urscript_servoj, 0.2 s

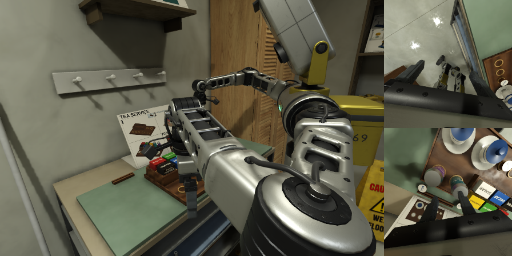R joints 112 51 -112 98 -77 83 27, 463 -258 190, 0 1 -100, -28 96 1, 47. L joints 84 78 -73 130 96 -99 79, 320 294 198, 0 0 -100, 44 -90 0, 110. Torso joints 455. Base. Camera 169 664 501, 33 -89 -31, -94 -33 -4
servoj([1.9478, 0.8898, -1.9518, 1.7018, -1.3449, 1.4548, 0.4720]) # right
rq_move(146) # right
servoj([1.4745, 1.3551, -1.2762, 2.2707, 1.6840, -1.7321, 1.3812]) # left
rq_move(1) # left
set_torso([0.455])
set_base([0.000, 0.000, 0.0000])

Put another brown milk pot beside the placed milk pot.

servoj([1.8952, 0.9414, -1.9938, 1.5883, -1.3781, 1.4149, 0.5967]) # right
servoj([1.4699, 1.3556, -1.2796, 2.2717, 1.6779, -1.7270, 1.3807]) # left
rq_move(0) # left
set_torso([0.457])
set_base([0.000, 0.000, -0.0001])
